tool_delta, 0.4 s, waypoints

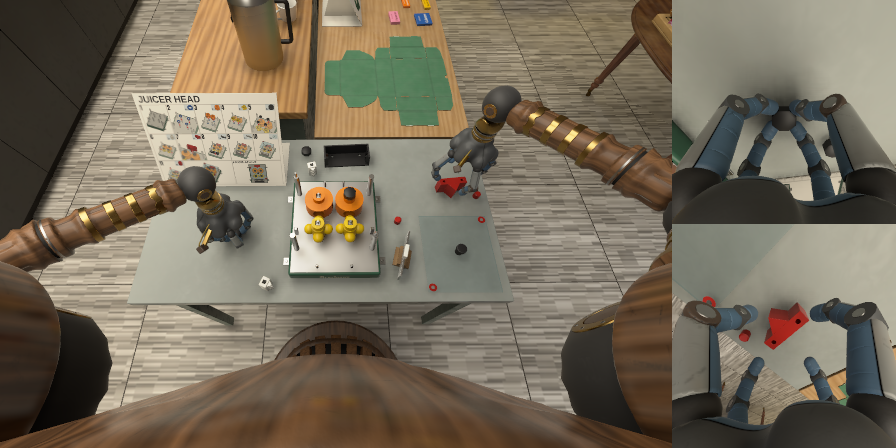R 389 796 561, 0 100 0, -10 0 99, 104, tips 0 -62 179, 61 0 179, 0 62 179, -62 0 179. L -320 866 385, 0 100 0, -84 0 -54, 30, tips 0 24 178, 24 0 178, 0 -25 178, -25 0 178. Base. Head 0 64. Camera 886, 0 90 44, 100 0 0

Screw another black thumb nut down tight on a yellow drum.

R500500500500500502499t500501500i501500500m500500500r500500500 L500500494499500500485t500489494i484500492m500518491r516500492
